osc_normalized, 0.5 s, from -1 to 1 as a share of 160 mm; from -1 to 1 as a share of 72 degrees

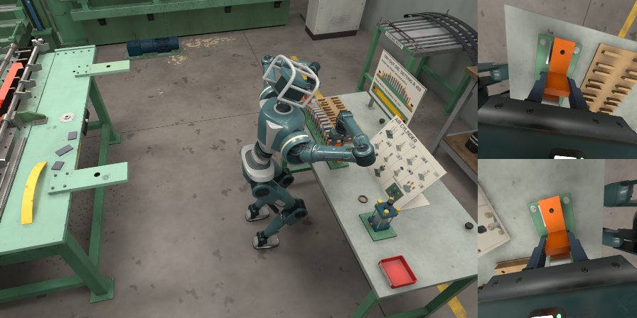R 320 -128 961, 2 0 -100, -100 0 -2, 40. L 333 343 960, 0 0 -100, 100 0 0, 40. Base. Camera -471 -1259 2229, 14 67 -73, 98 -21 -1

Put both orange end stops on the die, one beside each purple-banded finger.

[0.026, 0.035, -0.018, 0.002, 0.001, 0.000, 1.00, -0.019, -0.047, -0.012, 0.000, 0.000, 0.000, 1.00, 0.000, 0.000, 0.000]
